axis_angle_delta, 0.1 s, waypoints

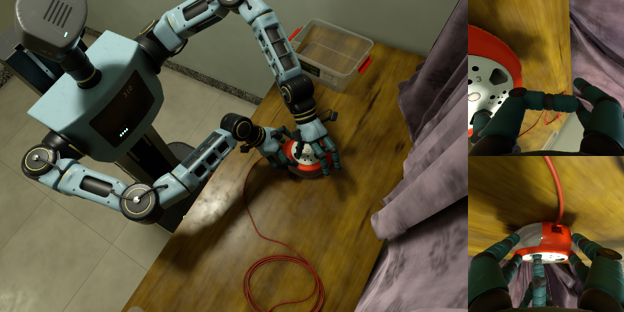R 538 180 49, 51 34 -79, -56 83 0, 76, tips 19 -47 131, 19 46 131, -19 45 131, -19 -48 131. L 649 166 97, 59 -43 -68, 63 -27 72, 11, tips 19 49 131, 19 21 85, -19 -94 113, -19 49 131. Camera 733 -200 906, -35 30 -89, 84 53 -15

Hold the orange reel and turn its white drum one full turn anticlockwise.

right position: 0.0 -0.1 -0.7; rotation: -0.59 0.73 0.33 1.0; gripper: 7.4; thumb: 0.0 0.3 0.1; index: 0.0 0.0 0.0; middle: 0.0 0.3 0.0; ring: 0.0 0.0 0.0
left position: 3.2 0.9 0.5; rotation: 0.08 -1.00 0.06 3.5; gripper: 1.2; thumb: 0.0 0.1 0.0; index: 0.0 0.0 0.0; middle: 0.0 0.0 0.0; ring: 0.0 0.0 0.0
